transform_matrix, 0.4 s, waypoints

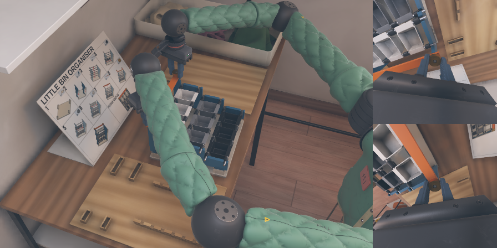R 702 -515 190, 0 0 -100, 81 -58 0, 27. L 785 -278 195, 1 0 -100, 79 61 0, 27. Camera 679 604 1105, -1 -69 -73, -100 2 0
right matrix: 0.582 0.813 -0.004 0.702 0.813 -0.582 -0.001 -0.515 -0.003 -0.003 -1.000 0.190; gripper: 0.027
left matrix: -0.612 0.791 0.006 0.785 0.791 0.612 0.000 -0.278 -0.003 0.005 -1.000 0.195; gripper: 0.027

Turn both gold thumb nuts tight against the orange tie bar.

right matrix: 0.582 0.813 -0.005 0.702 0.813 -0.582 0.000 -0.515 -0.003 -0.004 -1.000 0.190; gripper: 0.038
left matrix: -0.612 0.791 0.005 0.785 0.791 0.612 0.001 -0.278 -0.002 0.005 -1.000 0.194; gripper: 0.038
